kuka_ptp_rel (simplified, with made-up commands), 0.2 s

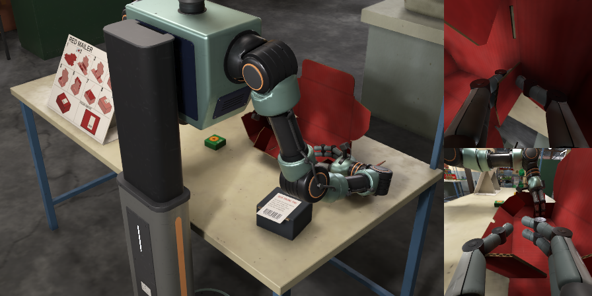R joints 8 11 64 95 -93 -24, 435 -95 84, 1 100 -8, 99 0 10, 13, tips 0 -16 146, 12 14 146, -12 14 147. L joints 12 0 83 29 -82 -95, 533 124 25, 22 -48 -85, 12 88 -46, 0, tips 0 4 143, 12 -8 147, -12 -10 146. Torso joints 766. Base. Camera -774 -1050 1048, 56 64 -52, 75 -66 -3

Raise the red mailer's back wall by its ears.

R: GRIP(11.3)
R: SET_thumb({thumb_x 0.0, thumb_y 1.2, thumb_z -1.0})
